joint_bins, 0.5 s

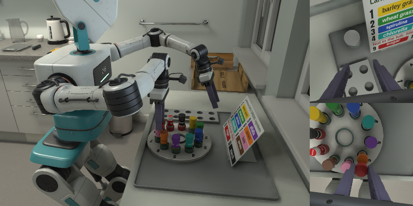R joints 104 27 -92 110 -76 91 -92, 383 -68 129, 0 -1 -100, -9 -100 1, 32. L joints 106 36 -107 84 -90 66 -142, 624 195 111, 37 -7 -93, -17 -99 1, 61. Torso joints 256. Base. Camera 490 -912 642, -13 89 -44, 99 14 -1

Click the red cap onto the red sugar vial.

123 54 128 53 124 129 113 0 102 94 137 47 128 99 85 121 128 128 128 128
